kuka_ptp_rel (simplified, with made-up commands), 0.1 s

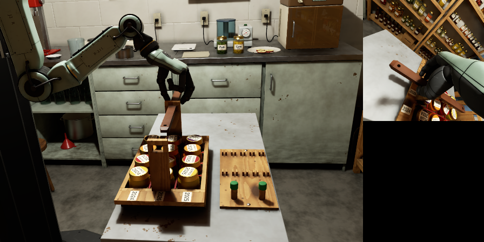R joints -34 -1 124 -14 -88 12, 479 224 179, 2 -7 -100, 96 28 0, 31, tips 19 31 148, 31 81 150, 8 81 150, -13 49 79. Torso joints 749. Base. Camera 952 -715 531, -40 83 -38, 91 42 -5

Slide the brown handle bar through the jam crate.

PTP_REL {A1 -0.03, A2 0.25, A3 0.36, A4 -0.02, A5 -0.59, A6 -0.12}
GRIP(32.0)
